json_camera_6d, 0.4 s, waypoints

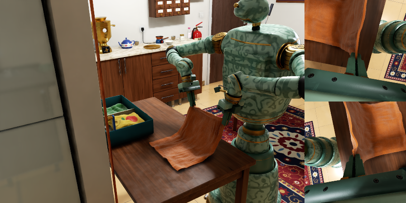R 217 14 1424, 20 98 -5, -88 16 -44, 4. L 335 95 1218, -10 85 52, 89 -16 43, 3. Base. Camera 1520, -5 -92 -38
{"right": {"position": [0.217, 0.014, 1.424], "rotation": [0.422, -0.130, -0.897, -0.884, 0.160, -0.439], "gripper": 0.004}, "left": {"position": [0.335, 0.095, 1.218], "rotation": [-0.448, -0.510, 0.735, 0.888, -0.157, 0.432], "gripper": 0.003}, "base": [0.000, 0.000, 0.000]}

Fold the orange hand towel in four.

{"right": {"position": [0.221, 0.016, 1.427], "rotation": [0.415, -0.126, -0.901, -0.884, 0.176, -0.432], "gripper": 0.000}, "left": {"position": [0.340, 0.097, 1.221], "rotation": [-0.451, -0.509, 0.733, 0.888, -0.175, 0.425], "gripper": 0.000}, "base": [0.000, 0.000, 0.000]}
